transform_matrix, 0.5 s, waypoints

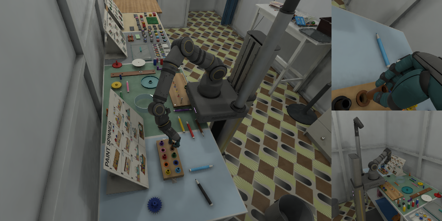R 352 306 85, 0 1 -100, -62 78 1, 7, tips 12 28 104, 20 47 105, 5 49 105. Base. Camera 519 758 858, -16 -65 -74, -98 19 5
matrix: -0.783 -0.622 -0.005 0.352 -0.622 0.783 0.009 0.306 -0.002 0.010 -1.000 0.085; gripper: 0.007; thumb: 0.012 0.028 0.104; index: 0.020 0.047 0.105; middle: 0.005 0.049 0.105
base: 0.000 0.000 0.000

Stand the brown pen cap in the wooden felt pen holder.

matrix: -0.783 -0.622 -0.015 0.352 -0.622 0.783 0.016 0.305 0.001 0.022 -1.000 0.048; gripper: 0.000; thumb: 0.013 0.038 0.101; index: 0.019 0.042 0.104; middle: 0.005 0.044 0.103
